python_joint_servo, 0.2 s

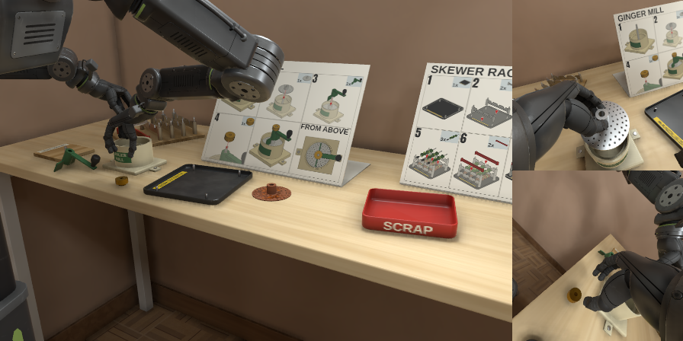R joints 38 45 -74 113 65 -40 -23, 375 -37 88, 2 14 -99, 19 97 14, 39, tips 12 14 104, 20 65 105, 5 65 105, -8 34 55, -18 33 50. L joints 49 37 -74 101 41 -40 66, 514 14 140, -10 -50 -86, -97 22 -2, 14, tips 12 -25 104, 19 -52 106, 5 -51 105, -8 -35 47, -18 -35 43. Torso joints 905. Base. Camera -611 -636 417, 91 25 -33, 25 -97 -3
right.servo_j([0.664, 0.791, -1.291, 1.970, 1.132, -0.694, -0.393])
right.gripper.move(0.039)
right.move_thumb(0.012, 0.014, 0.104)
right.move_index(0.020, 0.065, 0.105)
right.move_middle(0.005, 0.065, 0.105)
right.move_ring(-0.008, 0.034, 0.055)
right.move_little(-0.018, 0.033, 0.050)
left.servo_j([0.857, 0.651, -1.292, 1.764, 0.717, -0.701, 1.144])
left.gripper.move(0.014)
left.move_thumb(0.012, -0.025, 0.104)
left.move_index(0.019, -0.052, 0.106)
left.move_middle(0.005, -0.051, 0.105)
left.move_ring(-0.008, -0.035, 0.047)
left.move_little(-0.018, -0.035, 0.043)
torso.move(0.905)
base.move(0.000, 0.000, 0.000)

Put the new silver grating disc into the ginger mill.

right.servo_j([0.665, 0.791, -1.290, 1.971, 1.132, -0.695, -0.392])
right.move_ring(-0.008, 0.034, 0.054)
right.move_little(-0.017, 0.033, 0.050)
left.servo_j([0.857, 0.649, -1.308, 1.748, 0.709, -0.681, 1.148])
left.gripper.move(0.000)
left.move_thumb(0.014, -0.042, 0.099)
left.move_index(0.019, -0.043, 0.102)
left.move_middle(0.005, -0.043, 0.101)
left.move_ring(-0.008, -0.035, 0.048)
